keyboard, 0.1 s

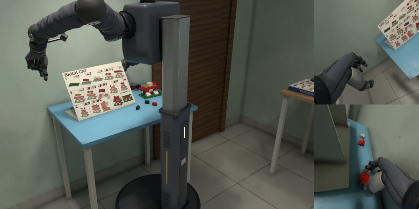R -331 698 1905, 3 99 -15, -98 0 -21, 33, tips 15 21 124, 24 69 126, 6 69 126, -10 40 66, -21 39 60. L -499 349 1162, 0 100 0, 58 0 -81, 31, tips 15 -15 124, 15 -78 125, 6 -43 74, -10 -40 66, -21 -40 59. Base. Camera 722, 0 39 92, 100 1 0

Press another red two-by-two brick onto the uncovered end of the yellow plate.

R> f1 x19 thumb 0 2 0 index 0 -2 0 middle 0 -2 0
